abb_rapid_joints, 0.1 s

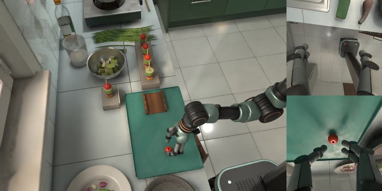R joints 12 -3 98 1 -88 -91, 562 -207 59, 37 6 -93, -3 100 5, 37, tips 0 -27 145, 12 26 146, -12 26 147. L joints -21 136 122 -59 49 -61, 411 362 278, 0 0 -100, 0 -100 0, 126, tips 0 75 145, 12 -74 147, -12 -74 147. Torso joints 775. Base. Camera 734 153 1014, -10 -56 -82, -97 23 -3
T_ROB_R: MoveAbsJ [12.1,-3.0,97.9,0.5,-88.1,-90.9], vmax, fine, tool0;
T_ROB_R: g_MoveTo 36.5;
T_ROB_R: Set_thumb [0.0,-27.4,145.0];
T_ROB_R: Set_index [11.5,26.3,146.2];
T_ROB_R: Set_middle [-11.5,26.1,146.8];
T_ROB_L: MoveAbsJ [-20.8,136.1,122.0,-59.4,48.8,-60.8], vmax, fine, tool0;
T_ROB_L: g_MoveTo 126.1;
T_ROB_L: Set_thumb [0.0,75.1,145.4];
T_ROB_L: Set_index [11.5,-74.1,146.5];
T_ROB_L: Set_middle [-11.5,-74.1,146.5];
Set_torso [774.9];
Set_base [0.0,0.0,0.0];

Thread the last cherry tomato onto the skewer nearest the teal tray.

T_ROB_R: MoveAbsJ [11.9,-2.9,97.4,0.6,-87.4,-90.9], vmax, fine, tool0;
T_ROB_R: g_MoveTo 36.7;
T_ROB_R: Set_thumb [0.0,-28.0,145.0];
T_ROB_R: Set_index [11.5,26.4,146.1];
T_ROB_R: Set_middle [-11.5,26.2,146.8];
